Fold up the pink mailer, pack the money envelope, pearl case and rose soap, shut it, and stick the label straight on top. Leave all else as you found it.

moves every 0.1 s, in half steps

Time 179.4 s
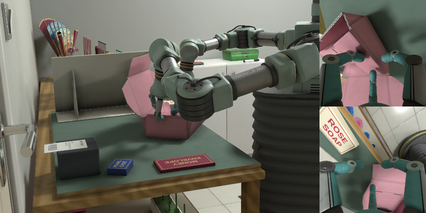C513 R519602680482598496565508424075t500470632i526515633m434538646e594535709 L500590586497594535465531412044t500530633i526486632m474485633e522560503

hold
Li518494509
hold
Li518494509
R498500496 Li518493509
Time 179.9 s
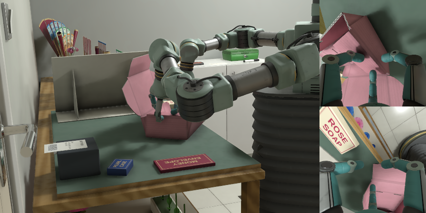C513 R519602680482598496565508424075t500470632i526515633m434538646e594535709 L500590586497594535465531412044t500530633i526486632m474485633e522560503

hold
hold
L505520502
hold
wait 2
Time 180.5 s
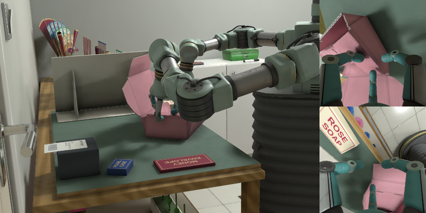C513 R519603680482598496565508424075t500470632i526515633m434538646e594536709 L500590586497594535465531412044t500530633i526485632m474485633e522560503

R474500507
R450502516
R436502512
R441504501
